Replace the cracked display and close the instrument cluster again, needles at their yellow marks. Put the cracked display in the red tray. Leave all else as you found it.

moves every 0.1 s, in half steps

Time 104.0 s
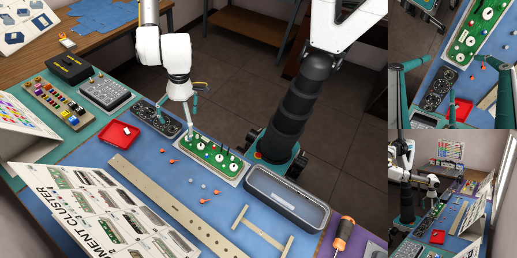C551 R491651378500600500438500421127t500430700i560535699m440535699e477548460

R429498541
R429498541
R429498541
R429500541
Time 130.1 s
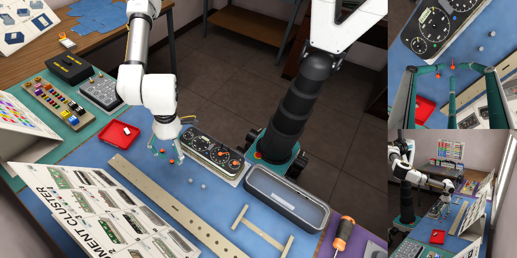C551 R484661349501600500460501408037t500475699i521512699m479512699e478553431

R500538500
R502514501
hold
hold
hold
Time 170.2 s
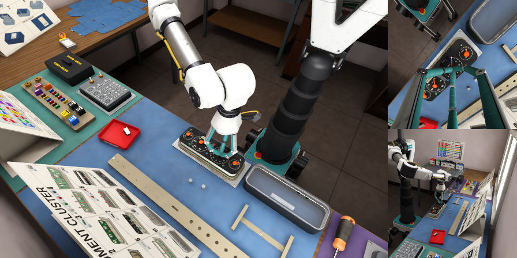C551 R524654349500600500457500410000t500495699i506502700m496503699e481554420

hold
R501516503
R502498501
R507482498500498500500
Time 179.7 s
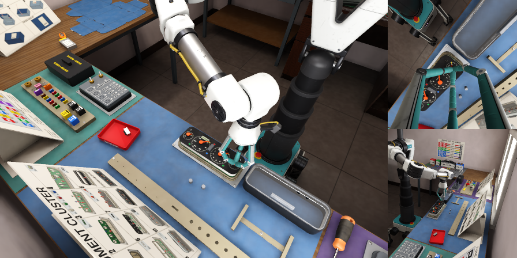C551 R536654340500600499453499411000t500495698i506503699m496504698e486556408

hold
R502544501
R502534501
R502522501
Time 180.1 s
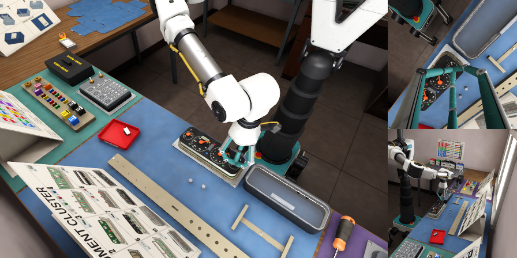C551 R536654340500600500454500411000t500495698i506503699m496504698e486556408

R502510501
R504496501
R504488501
R504480501
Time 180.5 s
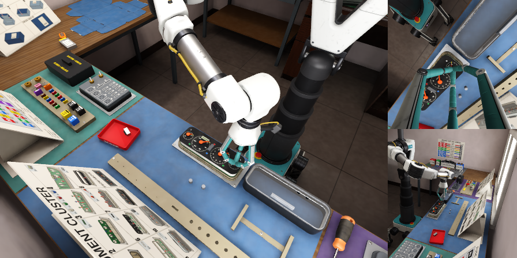C551 R536654340500600500454500411000t500495699i506503700m497504700e486556408

R504480501t500509497i488494495m511492495
R503484503t500510496i486493494m512491494
Rt500511496i485492494m514490494
Rt500512495i484491493m515489493
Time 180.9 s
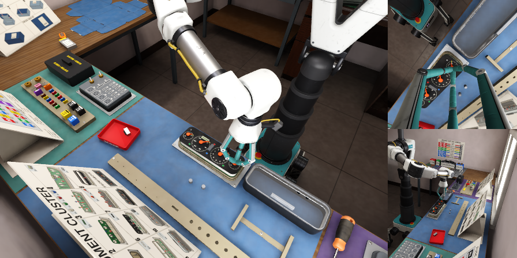C551 R536651340500600500454500411000t500496699i506502700m497504700e485555409

hold
Ri484492493
R503502499500496500500t500510496i486493494m512491494
R503506499500488500500t500500498i495499497m502497497
R503514499500484500500t500490500i506505499m492503499
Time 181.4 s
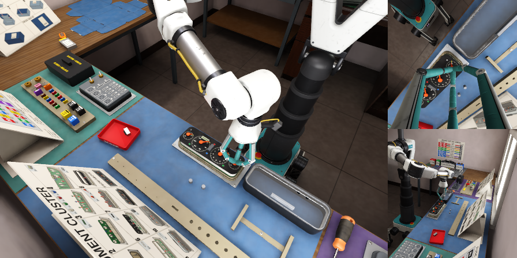C551 R536652340500600500457500410000t500494698i506502699m496504699e485555409

R503520499t500487501i509507500m488506500
R503524499499492502500t500490501
R502524501m495503501
R502518501
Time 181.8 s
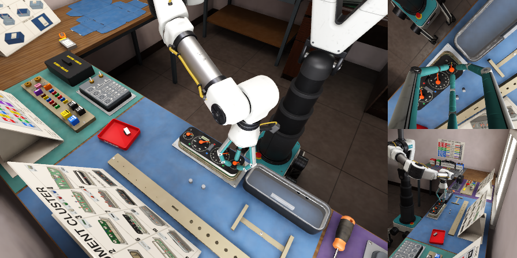C551 R536656340500600500461500408022t500483699i514509700m485509700e486557408

R502510501500500500500i500499500m500499500
hold
hold
Rt500502500i498499500m502499500
Rt500504500i496498500m504498500
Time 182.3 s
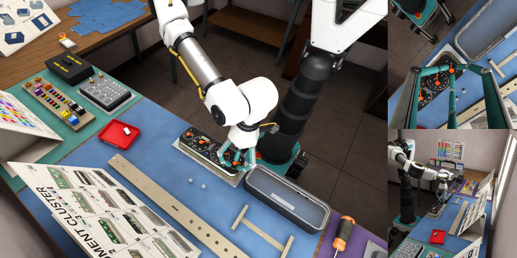C551 R536657340500600500461500408020t500484699i514508699m486508699e486557408

Rt500504500
Rt500504500i496498500m504498500
Rt500499500i496498500m504498500
Ri496498500m500499500
Ri496498500m499500500
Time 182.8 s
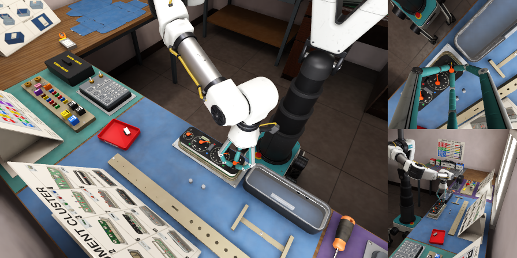C551 R536657340500600500461500408013t500485699i509505699m489506699e486557408

Rt500504499i496498498m505497498
Rt500511497i488494495m513493495
R501502503t500517494i482490491m520489491
Rt500516494i481488491m520488491
Rm518487492
hold
R502498501
R501496503
R501492503
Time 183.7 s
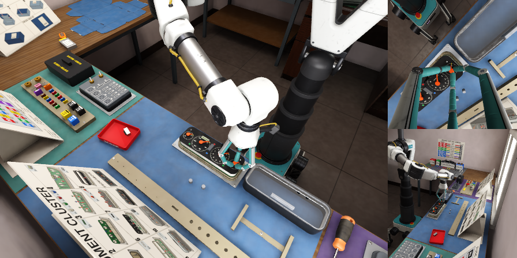C551 R536657340500600500461500408008t500488698i507505698m492506699e486557408

hold
R502490501
hold
R504492501
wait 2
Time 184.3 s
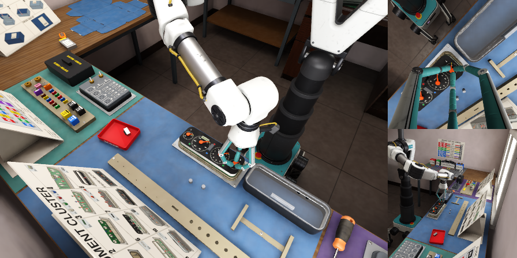C551 R536656340500600500461500408008t500488698i507505699m492506699e486557408

R502490501m517486491
R502488501
R502486501
R504484501
R504484501
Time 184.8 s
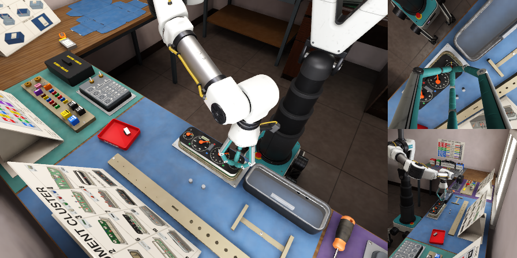C551 R536655340500600500461500408001t500491697i505503698m494504698e486556409

Ri485491493m515491493
Ri484490492m516490492
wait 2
R504486501t500504499i491494495m510494495
R506480500t500474505i520510504m481510504
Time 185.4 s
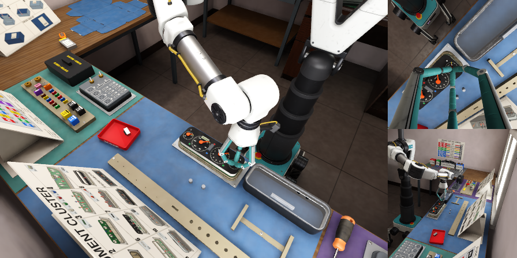C551 R536655340500600500461500408001t500492697i505504698m494504698e486556409

R510472495500502500500t500447506i553529504m448529504
R516476488t500434502i563537502m438536502e505486485
R525482480500504500500t500457497m458524497
R531484474502506501500i517510496
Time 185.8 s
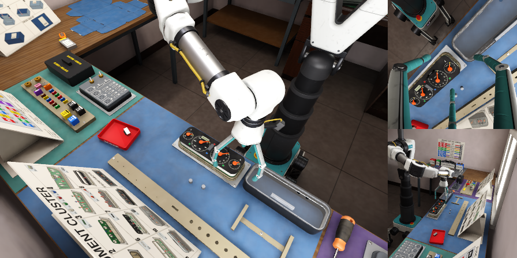C551 R538651338500600500460500408138t500424701i565538701m435538701e486554406

R539486468500508500500
R545488464500510500500
R547492462500510500500
R547494462500510500500
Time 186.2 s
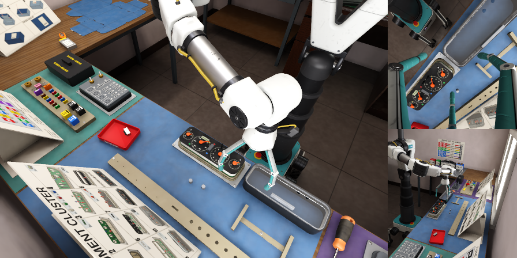C551 R544649332500600500455500411147t500420700i569540699m431540700e490554399

R548496460500512500500
R548496460500512500500
R550498461500512500500
R550498461499512502500
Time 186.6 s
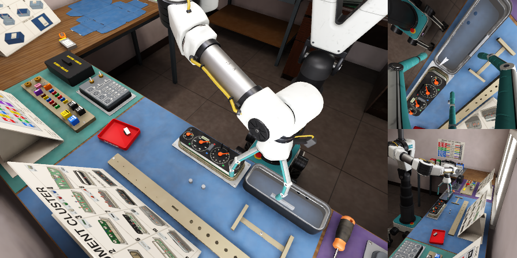C551 R552649326500600501449501414147t500420700i569540699m431540700e496555391

R548500460499512502500
R548500460497512501500
R548502460498510499500
R547504462498510499500
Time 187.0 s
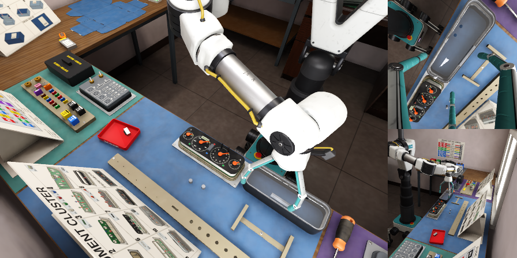C551 R560649319500600500444500417147t500420700i569540699m431540700e502557383

R544506465500508500500
R539508468500508500500
R534512473
R527514479500504500500
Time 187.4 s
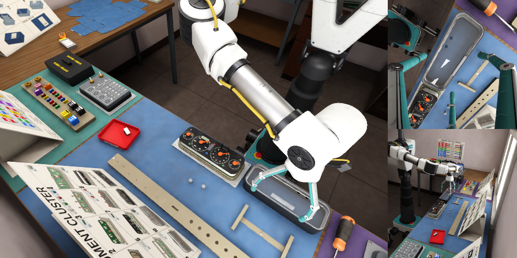C551 R566651313500600501440500420147t500420700i569540699m431540700e508558377

R519516487
R511516493
R505512497498502499500
R504506499
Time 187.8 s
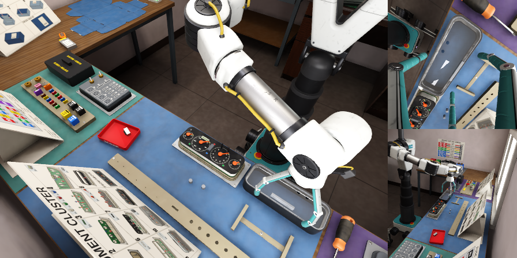C551 R568654311500600501439501421147t500420700i569540699m431540700e511560375

hold
hold
hold
R503520503
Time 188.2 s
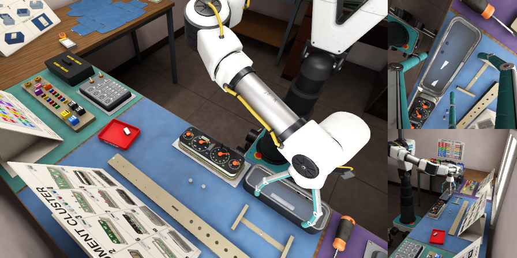C551 R569654311500600500438500421147t500420700i569540699m431540700e511561376

R507540504499502502500
R507552504
R506546502
R504528501500502500500
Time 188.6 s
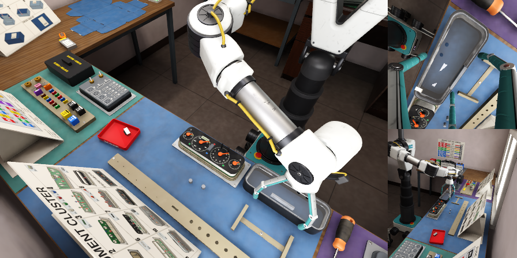C551 R569662312500600500438500422147t500420700i569540699m431540700e512564376

R501514503
hold
hold
hold
Rt500502500i497498500m502499500
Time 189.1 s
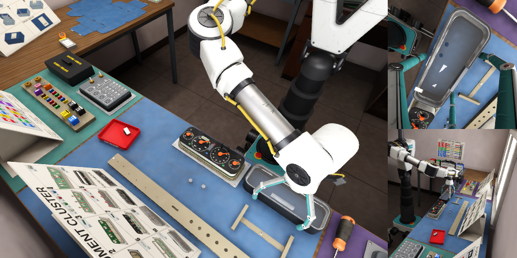C551 R569663312500600500437500422147t500420700i569540699m431540700e512565376

Rt500508500i492496500m507496500
Rt500511500i489494500m510494500
Rt500511500i490494500m510494500
Rt500504500i495497500m504498500
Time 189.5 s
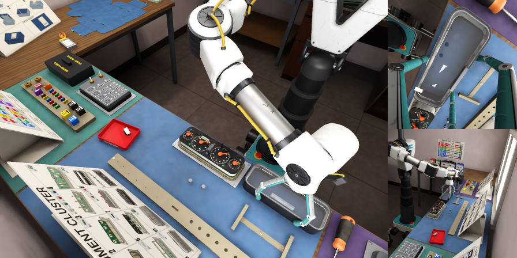C551 R569663312500600500437500422123t500431700i558534699m442534700e512565376

Rt500499500i497498500m504498500
Rt500505501i493495501m506496501
Rt500512501i486491501m513492501
Rt500517500i482489500m517489500
Rt500517500i485489500m514489500
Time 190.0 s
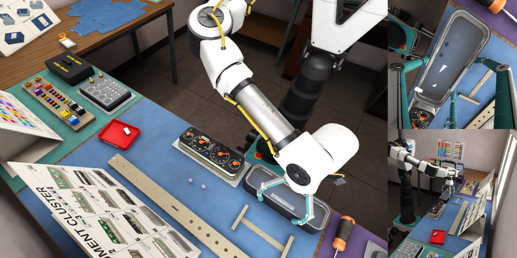C551 R569663312500600500437500422112t500432700i550532700m449532700e512565376

Rt500519499i488487499m511488499
Rt500514500i493488500m506489500
Rt500511501i498490500m502491500
Rt500509501i502492500m498493500
Rt500507501i502495500m497496500
R502490501i502497500m497497500
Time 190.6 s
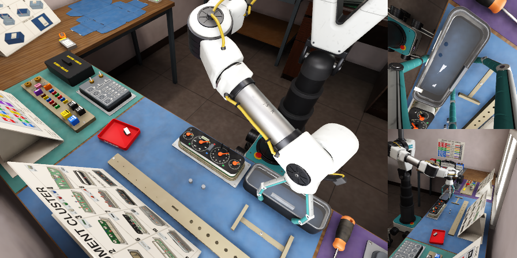C551 R569663312500600500437500422114t500431699i551531700m448531700e512565376

R502478501t500510501i500494500m499494500
R502460501t500516501i496490500m504490500
R499440502t500519501i493488500m507488500
R494418506t500516501i494488500m506488500
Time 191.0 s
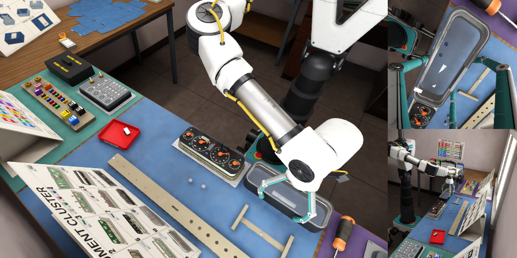C551 R569658312500600500437500422113t500431699i551531700m448531700e511563376

R485398514t500515501i496489500m503489500
R468390528t500514501i499490500m501490500
R447394542t500513501i499491500m501492500
R426414557502498501500
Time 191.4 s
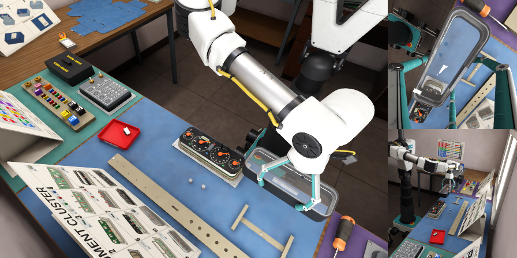C551 R564641316500600499437499422113t500430699i551530700m448531700e504553380

R410440568t500515501i497490500m503490500
R401466576t500516500i496489499m503489499
R396482579i496488499
R394492580i497489500
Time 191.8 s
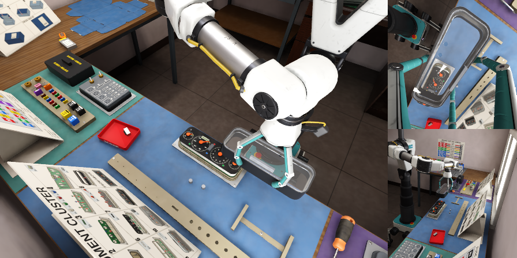C551 R547634328500600500438500421113t500430699i550530700m448530700e491548396

R393496582t500514501i492494500m508495500
R393498582t500511501i495497500m505497500
R395496583t500509501i498497500m502498500e452488621
R401506578t500507500i500496500m499497500e463494614
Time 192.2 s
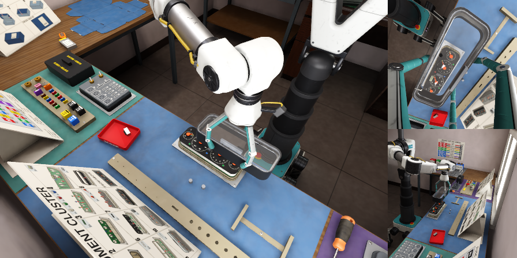C551 R529634342500600500438500422113t500431699i550532700m449532700e482547416

R409520570500498500500t500505500i501497500m498497500e471500606
R429544555502498501500i501497500m498498500e481512582
R458566535i502498500
R483572516t500504501m498498500
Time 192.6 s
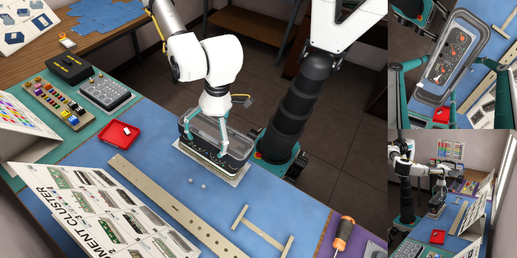C551 R515640352500600500439500421115t500431699i551532700m447533700e478548430

R497566503t500505501i501497500m499497500
R502546501t500506501i499496500m501496500
Rt500510500i494492500m506493500
Rt500513500i490490500m510490500
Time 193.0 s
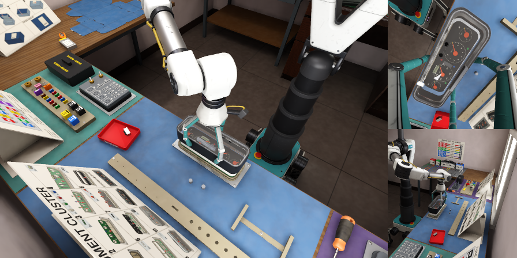C551 R515649353500600501439500421114t500431699i551532700m448532700e479552429

R503500499t500512500i492491500m508491500
Rt500510501i496493500m504494500
Rt500508501i498496500m502497500
Rt500506501i501498500m499498500
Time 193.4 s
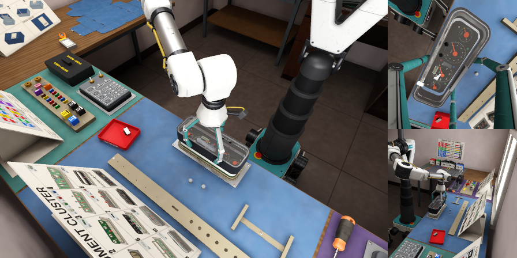C551 R515650352500600501439500421113t500431699i550532700m449532700e479553429

R502502501t500505501i502498500m498499500
R503510499t500504500m498498500
R503518499t500507500i497495500m502496500
R502522501t500512500i491492500m508493500
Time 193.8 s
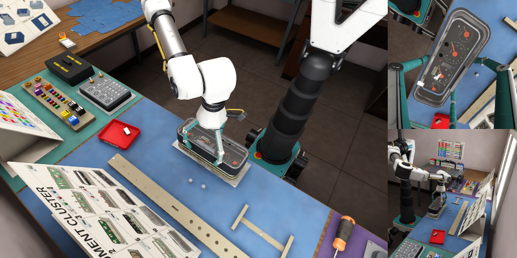C551 R514652352500600501439500421114t500431699i551532700m448533700e479553429

R504524501t500511501
R504526501t500508501i496495500m504495500
R504526501t500506501i499496500m501496500
R502524501t500505500i500497500m499497500
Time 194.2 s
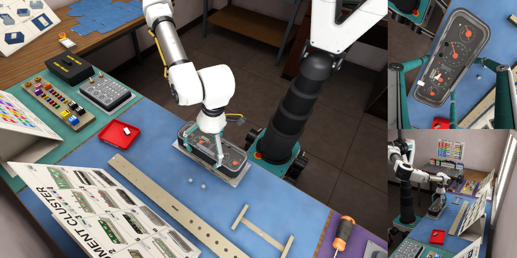C551 R515657352500600501439500421113t500431699i550532700m449533700e479556428

R502516501i501497500m498498500
Rt500505500i501497500
Rt500504501i501497500
Ri502498500m498498500
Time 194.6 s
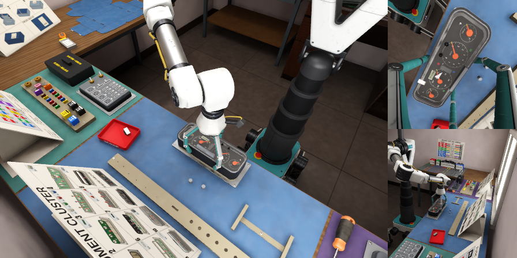C551 R515659352500600500439500421115t500431699i551533700m447533700e480557428

hold
Rt500508500i496495500m504495500
Rt500504500i498497500m502498500
Rt500499500i501500500m499500500
Ri502501500m498501500
Rt500498500i502501500m498501500
Rt500498500i503501500m497501500
Rt500497500i503501500m497501500
Rt500493500i511505500m490504500
Rt500496500i511504500
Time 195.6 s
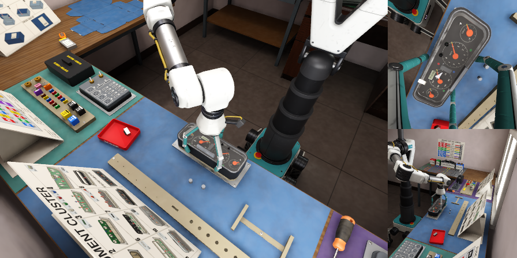C551 R515659352500600501439500421132t500424699i559537700m439536700e480557428

Rt500499500i508502500
Rt500502500m498500500
R502488501
R502470501
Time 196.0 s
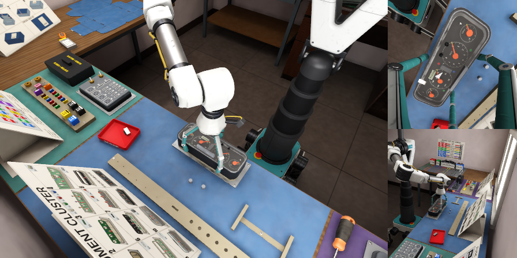C551 R515658352500600501439500421136t500425699i564538700m436537700e480557428

R502446501
R504428501
R504432501
R504454499
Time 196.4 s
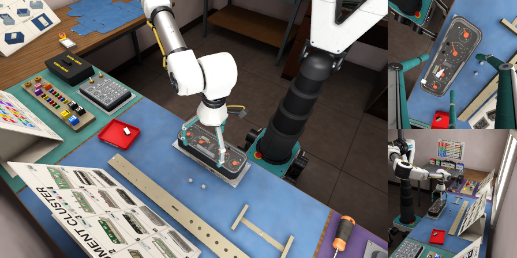C551 R515648352500600500439500421136t500425699i564538700m436537700e479552430

hold
hold
hold
R504490501t500503500i498498500m502499500
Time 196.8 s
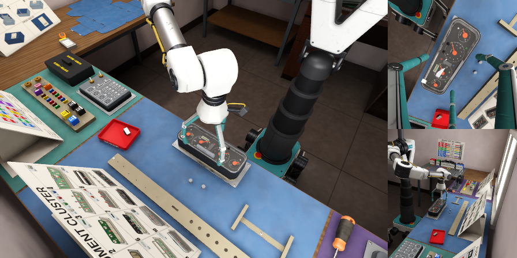C551 R515646352500600501439500421136t500425699i564538700m436537700e478551430

R503484503t500509500i494496500m507496500
R506480506t500513500i490494500m510494500
R509480511t500513500i490494500m510494500
R514490517t500513500i490494500m510494500
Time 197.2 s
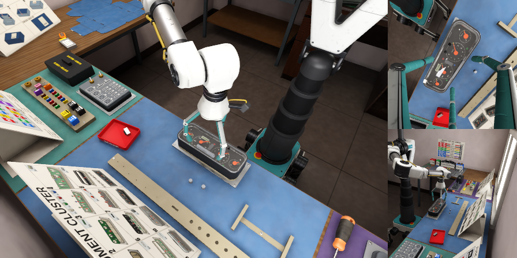C551 R515644353500600501439500421112t500439699i554531700m446531700e478550430

R515500519t500513500i490494500m510494500
R514512517t500512500i490494500m510494500e499502510
R511520512t500512500i490494500m510494500e500506506
R506524506t500505500i490494500m510494500e498504506
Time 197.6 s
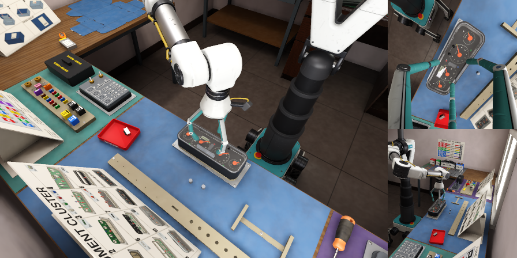C551 R517645356500600501439500421081t500456699i542524700m459524700e478550432

R505524504498500499500t500505500i496498500m504497500e501510504
R504520501t500504500i496498500m504497500
R504516501t500505499i494497499m506497499
R504512501t500514497i481489496m519490496
